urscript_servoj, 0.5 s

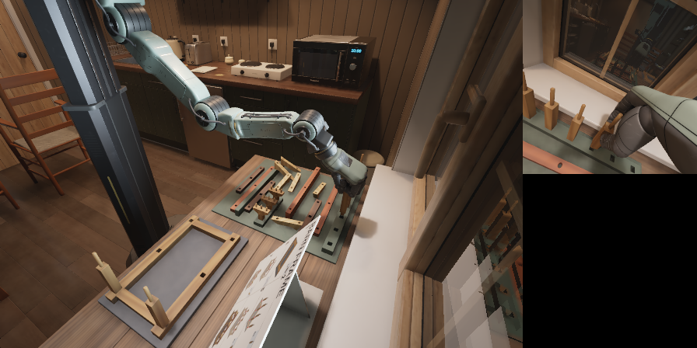R joints 30 46 55 9 -62 3, 794 -346 95, 12 14 -98, 86 -51 3, 5, tips 20 39 148, 22 72 150, 8 53 80, -13 49 72. Torso joints 656. Base. Camera 533 -960 594, -1 82 -57, 100 1 -2
servoj([0.5245, 0.8031, 0.9590, 0.1536, -1.0816, 0.0448])
rq_move(245)
set_thumb([0.020, 0.039, 0.148])
set_index([0.022, 0.072, 0.150])
set_middle([0.008, 0.053, 0.080])
set_ring([-0.013, 0.049, 0.072])
set_torso([0.656])
set_base([0.000, 0.000, 0.0000])

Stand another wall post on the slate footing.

servoj([0.5248, 0.8066, 0.9644, 0.1535, -1.0920, 0.0460])
rq_move(255)
set_thumb([0.022, 0.057, 0.142])
set_index([0.025, 0.053, 0.143])
set_middle([0.008, 0.054, 0.076])
set_ring([-0.013, 0.048, 0.069])
set_base([0.000, 0.000, 0.0002])
